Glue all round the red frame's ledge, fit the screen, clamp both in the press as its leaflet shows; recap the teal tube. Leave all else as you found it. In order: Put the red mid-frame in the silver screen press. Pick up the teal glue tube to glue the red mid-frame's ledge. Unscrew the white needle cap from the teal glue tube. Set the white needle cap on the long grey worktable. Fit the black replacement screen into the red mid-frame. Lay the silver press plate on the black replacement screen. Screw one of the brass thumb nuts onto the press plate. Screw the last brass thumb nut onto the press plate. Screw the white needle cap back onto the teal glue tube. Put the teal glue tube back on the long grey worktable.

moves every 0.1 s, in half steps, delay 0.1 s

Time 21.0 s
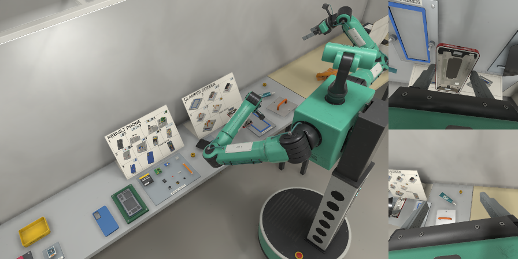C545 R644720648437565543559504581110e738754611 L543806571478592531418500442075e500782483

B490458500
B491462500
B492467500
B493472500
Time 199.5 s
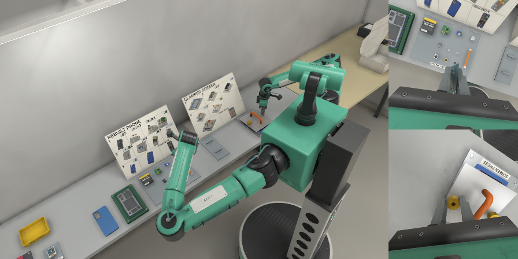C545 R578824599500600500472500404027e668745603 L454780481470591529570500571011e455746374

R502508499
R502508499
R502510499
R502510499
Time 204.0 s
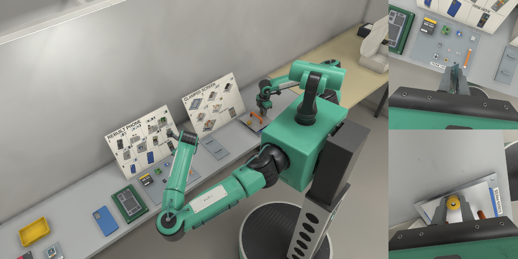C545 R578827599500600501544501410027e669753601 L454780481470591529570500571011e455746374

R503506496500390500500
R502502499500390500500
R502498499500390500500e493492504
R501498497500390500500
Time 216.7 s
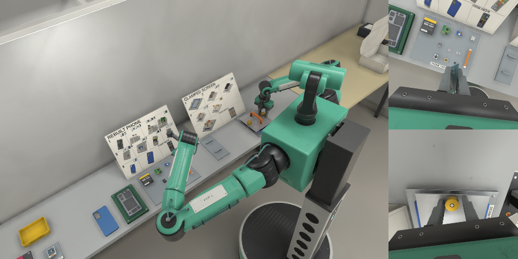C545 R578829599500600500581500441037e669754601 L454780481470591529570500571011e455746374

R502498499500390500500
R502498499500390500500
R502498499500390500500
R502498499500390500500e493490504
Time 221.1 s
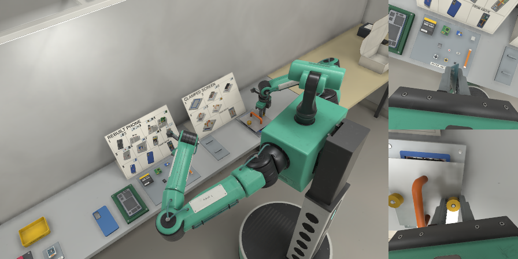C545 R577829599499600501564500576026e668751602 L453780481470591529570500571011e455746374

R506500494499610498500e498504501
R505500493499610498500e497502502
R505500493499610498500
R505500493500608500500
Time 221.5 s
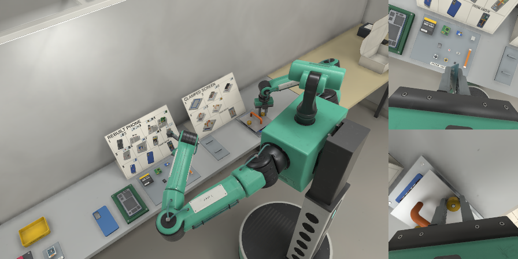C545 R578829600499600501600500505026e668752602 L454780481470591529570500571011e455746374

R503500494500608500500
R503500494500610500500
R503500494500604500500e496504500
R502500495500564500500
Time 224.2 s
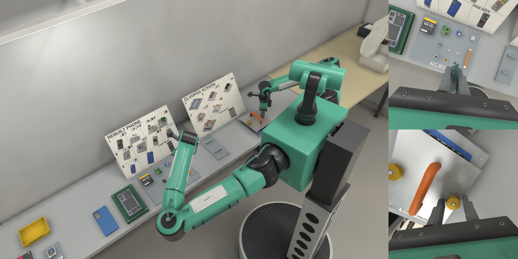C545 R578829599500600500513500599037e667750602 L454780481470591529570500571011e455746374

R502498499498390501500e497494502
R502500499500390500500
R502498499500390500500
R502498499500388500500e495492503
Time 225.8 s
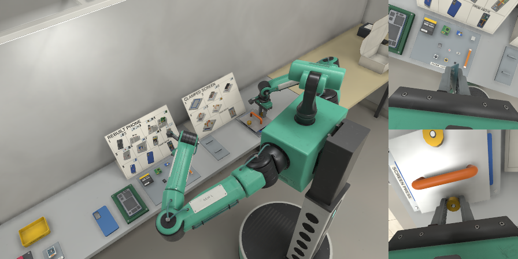C545 R577829599500600500447500585026e667750603 L453780481470591529570500571011e455746374

R508500498500614500500
R508500498500614500500
R507500496500608500500e500502500
R507500496502584499500
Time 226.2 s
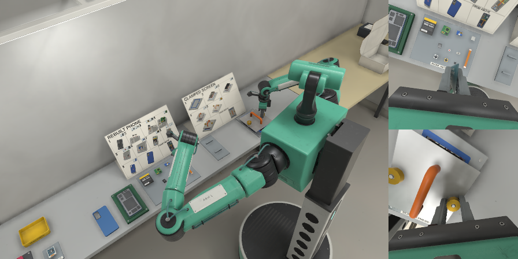C545 R577829599500600500536500593026e668751602 L453780481470591529570500571011e455746374

R509500495502556499500
R508500493499542498500
R508500493499540498500
R506500494499540498500
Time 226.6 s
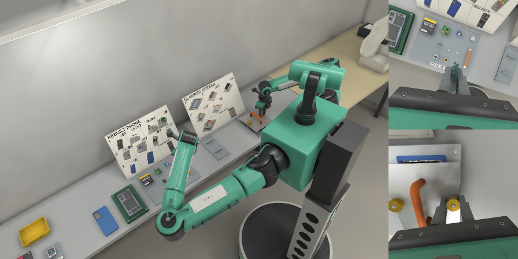C545 R578829599499600501574500568026e668751602 L454780481470591529570500571011e455746374

R505500497499540498500
R505500497499542498500
R502498499500492500500
hold
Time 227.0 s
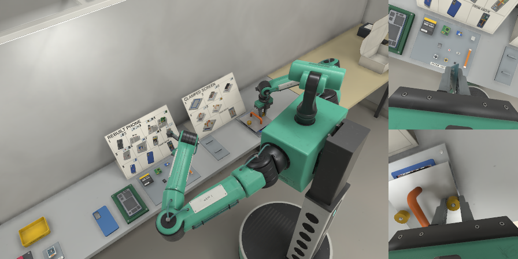C545 R578829599499600500588500548025e668752602 L454780481470591529570500571011e455746374

hold
hold
hold
R502498499500520500500
R502498499500538500500
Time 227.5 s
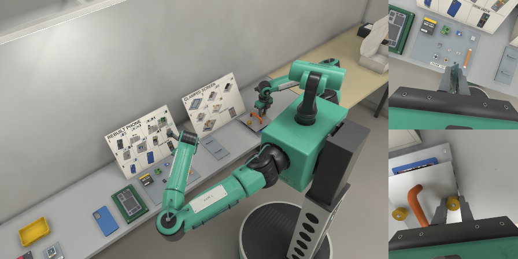C545 R578829599499600501584500554025e668752602 L454780481470591529570500571011e455746374

R502498499500548500500
R502498499500550500500
R502498499500550500500
R502498499500550500500
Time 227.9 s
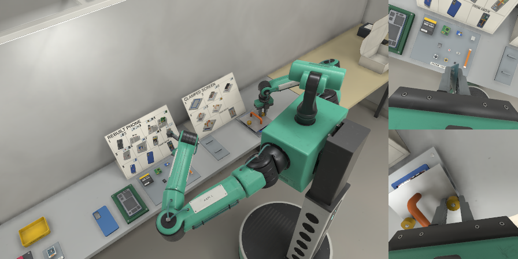C545 R578829599499600501596500527025e668753602 L454780481470591529570500571011e455746374

R502498499500550500500
R501498497500546500500e497498502
R501498497500532500500
hold
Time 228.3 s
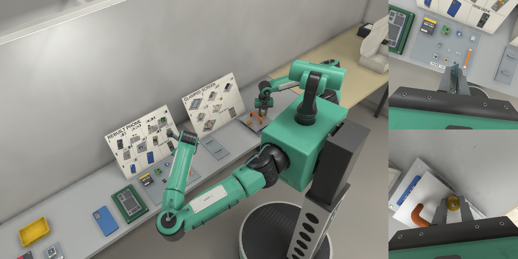C545 R578829599500600501600500498025e668753602 L454780481470591529570500571011e455746374

hold
R502498499500504500517
hold
hold
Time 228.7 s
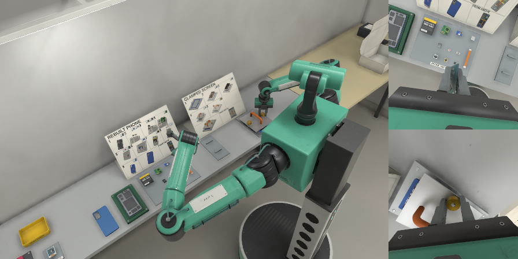C545 R578829599500600501599500489038e668753602 L454780481470591529570500571011e455746374

hold
hold
hold
R501482497
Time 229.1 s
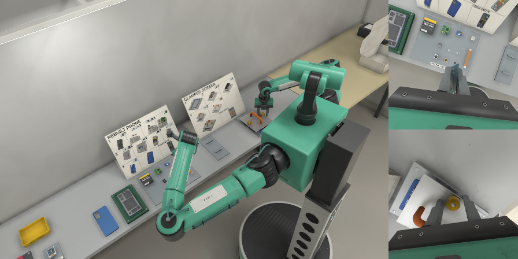C545 R578829599500600500599500488042e668753602 L454780481470591529570500571011e455746374

R502466499
R501452506501496502500
R503450514500490500497
R506462536500476500500
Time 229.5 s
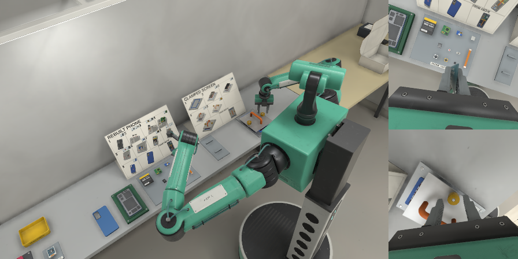C545 R578823600499600501599501489042e669751602 L454780481470591529570500571011e455746374

R509478561500462500496
R512496583500450500500
R514508595500440500497
R516512601500436500500
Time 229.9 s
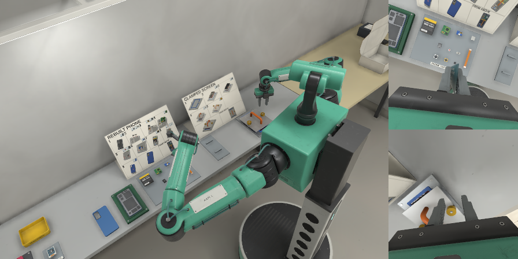C545 R580819614499600500598501520032e671748601 L454780481470591529570500571011e455746374

R516510601500436500500
R516510601500436500500
R515512600502436499500e474502510
R513510593503440501500e472500511
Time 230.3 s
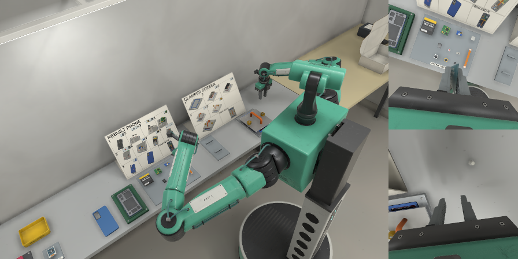C545 R583821637500600499578501563032e668749602 L454780481470591529570500571011e455746374

R513508580501448502500
R509504557500462500500
R508502535502476499500
R503500514503488501500
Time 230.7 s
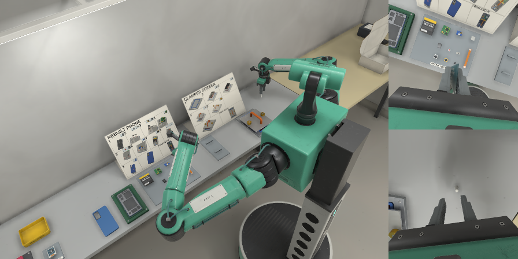C545 R585823651500600499554501584032e663749604 L454780481470591529570500571011e455746374

hold
hold
hold
hold
R498508501
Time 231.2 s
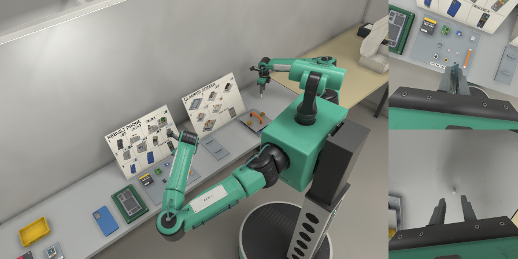C545 R586823653499600500550500587032e663749604 L454780481470591529570500571011e455746374

R497520504499500498500
R497528504
R497532504
R498532501
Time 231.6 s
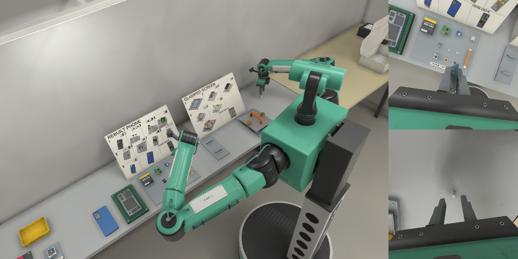C545 R585827654500600500550500587032e661751605 L454780481470591529570500571011e455746374

R500532500
R502526499
R502520499
hold
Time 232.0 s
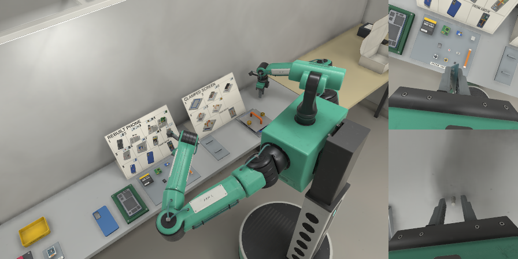C545 R585834655500600500550500587032e659754605 L454780481470591529570500571011e455746374

R501502497
hold
hold
R502498499500500500493
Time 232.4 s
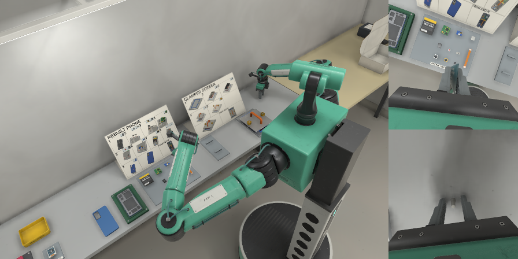C545 R585836655500600500550500587032e659754605 L454780481470591529570500571011e455746374

hold
R499498498500500500493
hold
R501496497500500500493
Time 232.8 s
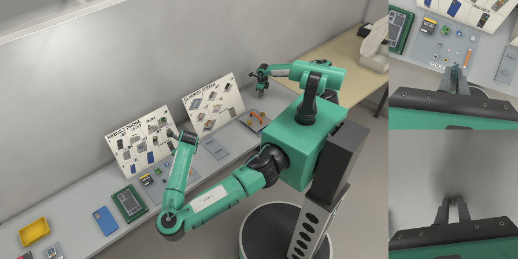C545 R585836655500600500550500587018e658754605 L454780481470591529570500571011e455746374

hold
R502498499500500500496
hold
hold
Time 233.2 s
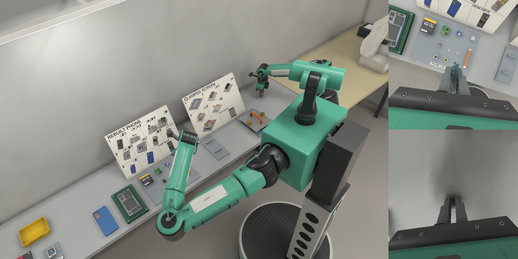C545 R585836655500600500550500587010e658754605 L454780481470591529570500571011e455746374

hold
R501482497501500502497 L508498509504500495500
R500466496501498502497 L518498524512502489500
R493456488498490505497 L535498549520504479500
R484452472494480515497 L547496572529506470500
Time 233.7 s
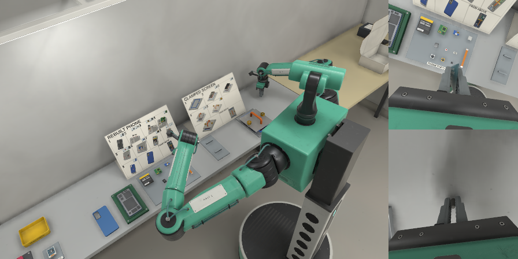C545 R585833655500600500549500587010e660753605 L455780484473591533570495571011e455746375

R472450454491466525497 L557494589537506461500
R462448436489454534497 L565492599542506456500
R458448429490448540497 L569490603543508455500
R459450427491446542497 L568490601543508453500
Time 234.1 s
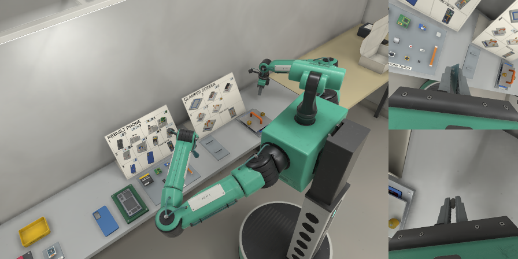C545 R580824647487599494531509595010e666750603 L465780499495585552568465564011e453752381

R459452427495448544500 L567488602542508451500e494554551
R457450428496450546500 L566486601542508451500
R457450428500452548500 L566486601542506451500
R457448428505454550500e520494491 L565486599539506451500
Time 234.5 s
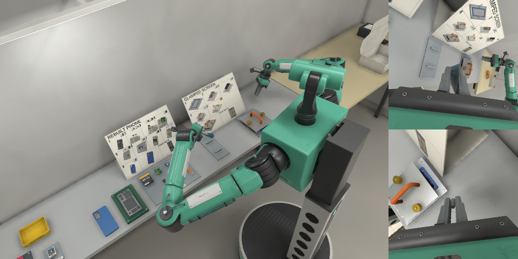C545 R570812630460589478484516597010e674749600 L481778524529558576549423540012e452764392

R460448429508456551500 L564484597539508451500
R460446429509458552500 L562482594539506451500
R460446429513462555500 L555486586534506454500
R460446429515464556497 L549486576529506458500
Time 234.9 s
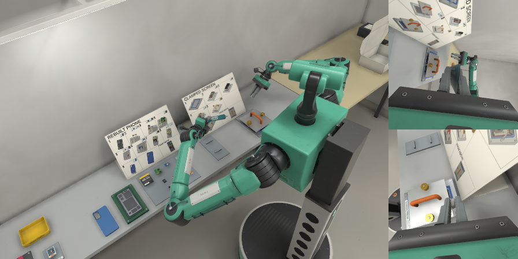C545 R560802615439572466450498586010e679748597 L495775545549521585518403514012e457784409

R460446429518468556500 L534490552523504471500
R461444430519470558497 L521494529514500483500
R463442429520474560500 L510494510507500492500
R463444429523478561497 L503496501
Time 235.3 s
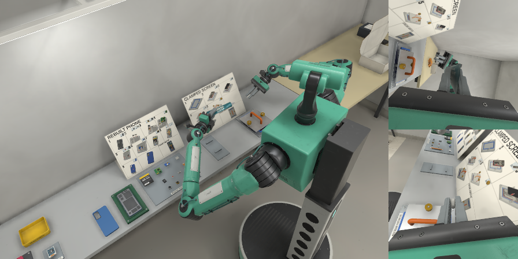C545 R552790601423548457438463569010e681750595 L502773558553495585496400497012e468802422

R463444429525482561500
R464444431524486560500
R466448436523490558500e486544496
R470454443522492552497
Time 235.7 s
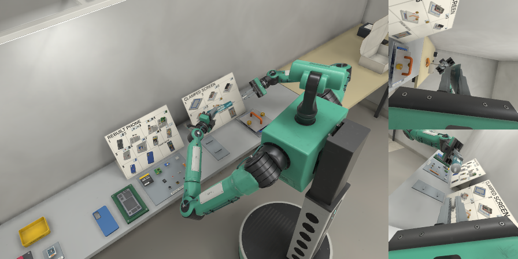C545 R544778586415520452454428552010e681757594 L503773558553494585494400496012e469803423

R479466459517496539497
R489478472511498524497
R495488487504498511497
R499494494500498504497
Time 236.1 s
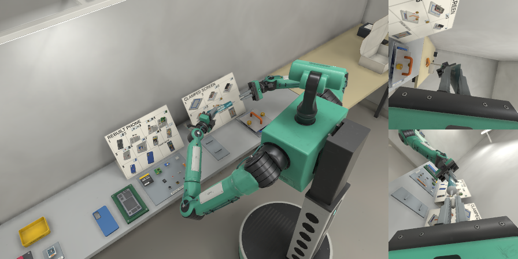C545 R539771577414501450476412540010e679765593 L503773558553494584494400496012e469803423

hold
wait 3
R500498496 L500498496
hold
hold
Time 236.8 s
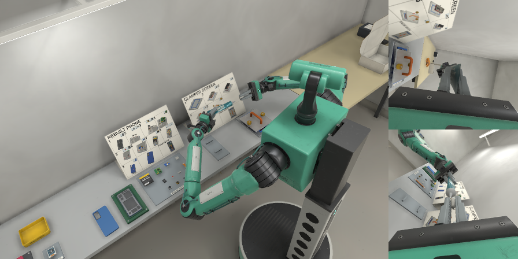C545 R539771577414499449477411540010e678766593 L503773558553494585494400496012e469803422

hold
R491502491502500499500
R481508486
R475510484501502497500
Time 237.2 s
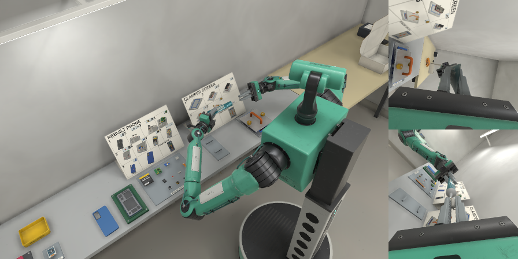C545 R537771576414500449477411539010e677767593 L503773558553494585494400496012e469803422

R477510488
R486504492
R497500495
hold
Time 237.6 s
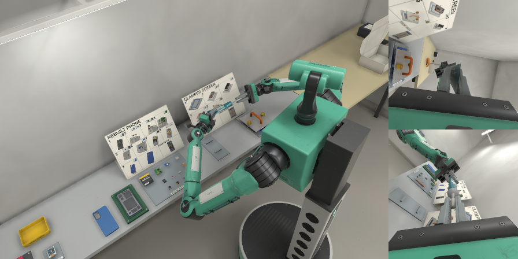C545 R533773574414501450476411539010e673769594 L502773558553494584494400496012e469803422

hold
hold
R498498497502500499500
R495498496
R493498495502500499500
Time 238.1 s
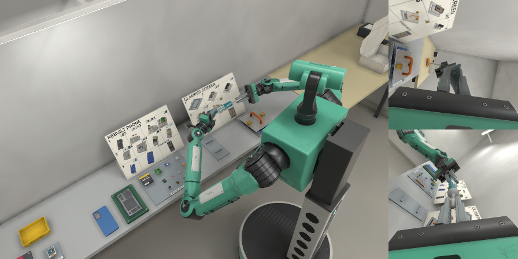C545 R533773574414501450476411539010e673769594 L503773558553494584494400496012e469803422

R492498493
R491498491
R491498491
R491498491
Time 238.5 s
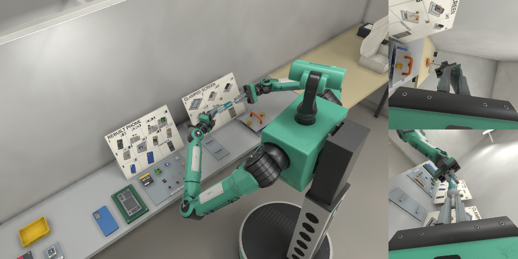C545 R531773573414502450475411539010e672770595 L503773558553494585494400496012e469803422

R491500491
R491500491
R493498492
hold
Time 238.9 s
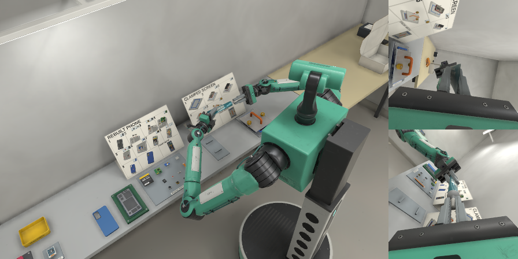C545 R529774572414502450475411539010e669771596 L503773558553494585494400496012e469803422

R500498496
hold
R499498498500500500497
R499498498495500496497
R500498496468500479500
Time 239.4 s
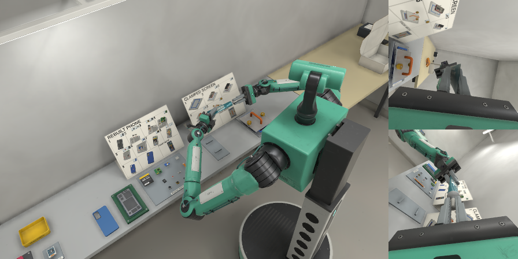C545 R529774572414502450475411539010e669771596 L503773558553494584494400496011e469803422

R500498496436502463497
R501498497421502453497
R501498497420502451500
R498498497420502451497
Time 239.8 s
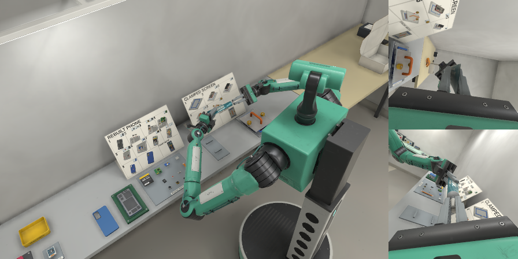C545 R528774572414502450458441569010e669767597 L503773558553494585494400496012e469803422

R498498497418502452500
R498498497420504451500
R499498498420504451500
R501498497420502451500
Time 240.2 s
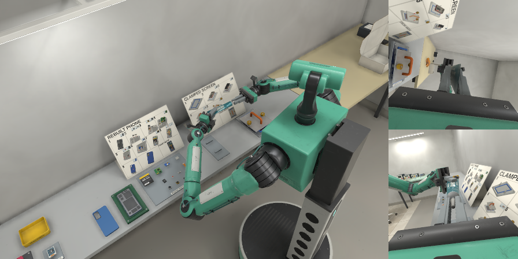C545 R528774571414502449449499586010e668762599 L502773558553494585494400496012e469803422

R500498496420502451500
R498498497420504451500
R498498497420504451500
R498498497420502451500
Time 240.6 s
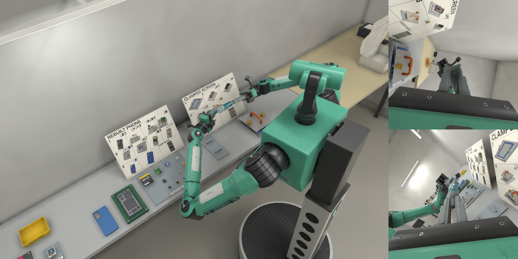C545 R528773571414502449465571562010e667757601 L502773558553494585494400496012e469803422

R498498497420502451500
R499500498420504451497
R500500496421504450497
R500498496421502450500
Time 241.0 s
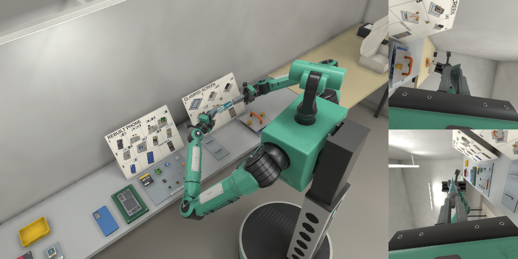C545 R528773571414502450497600508010e666753602 L502773558553494585494400496012e469803422

R498498497420502451500
R498498497420502451497
R498498497420502451497
R500498496420502451497
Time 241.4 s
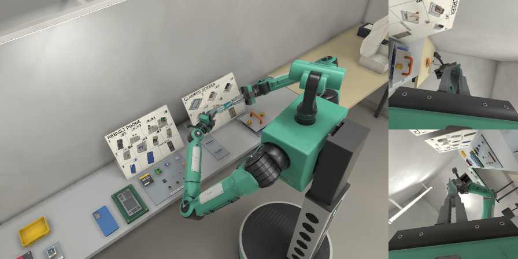C545 R528774571414502450531581450010e665748604 L502773558553494585494400496011e469803422

R500500496420502451497
R498498497420502451497
R498498497420502451497
R498498497420502451497
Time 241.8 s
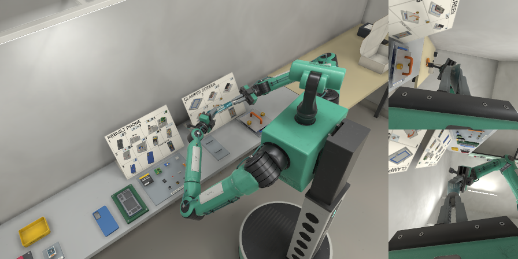C545 R528773571414502450549524416010e663744605 L502773558553494585494400496011e469803422

R497498495420502451497
R498498497420502451497
R500498496420502451497
R498498497420502451500
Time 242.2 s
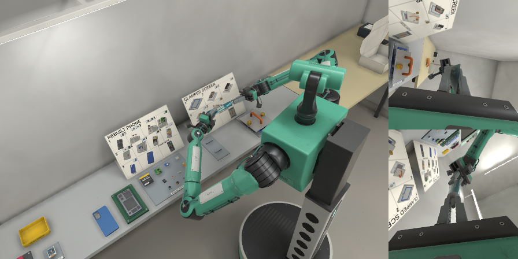C545 R528773571413502450544455422010e662739606 L502773558553494585494400496011e469803422

R497498495420502451497
R497498495430502457497
R500498496459500475497
hold
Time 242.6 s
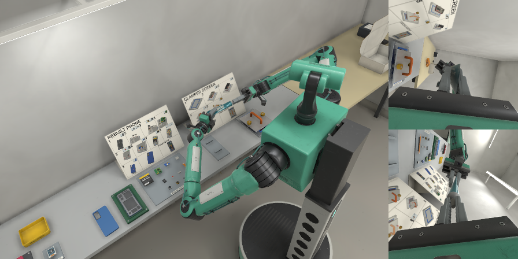C545 R528773571413502450519409463010e659734606 L502773558553494585494400496011e469803422

hold
L502496499500500500505
hold
L501496497500500500505
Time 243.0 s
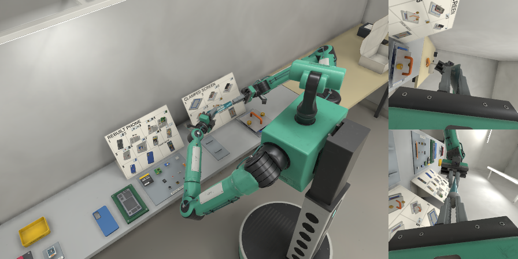C545 R528773571414502449516406469010e659733607 L502773558553494585494400497011e469802422

hold
hold
R498500497541500523510
R498500497581498546509
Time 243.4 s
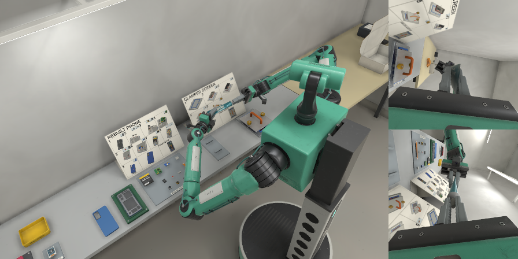C545 R528773571414502449516406469010e659734607 L502773558553495585495400497010e469802422

R501500497596498556500e510528497 L502498499502500499505
R501498497596498556500
R501498497596498556500
R501496497594498557500
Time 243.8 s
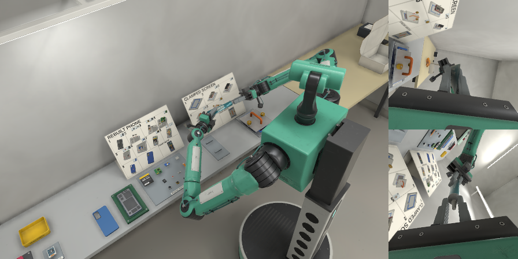C545 R527774571414502450544455422019e661739606 L503773558553494584495400496010e469803422

R501498497594498557500
R501498497596498556500e503522496
R501498497596498556500
R501498497597498558500
